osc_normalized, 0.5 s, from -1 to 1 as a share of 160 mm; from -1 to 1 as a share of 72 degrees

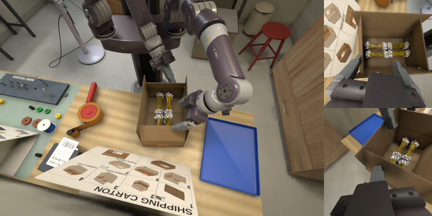R 389 154 156, 59 43 -68, 60 -80 2, 0. L 576 169 190, -14 -50 -85, -96 28 0, 94. Base. Camera 813 102 680, -48 0 -88, 3 100 -1

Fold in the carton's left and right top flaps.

[0.042, -0.010, -0.027, -0.001, 0.008, -0.014, 0.89, -0.067, -0.026, -0.020, 0.000, 0.000, 0.000, -1.00, 0.000, 0.000, 0.000]
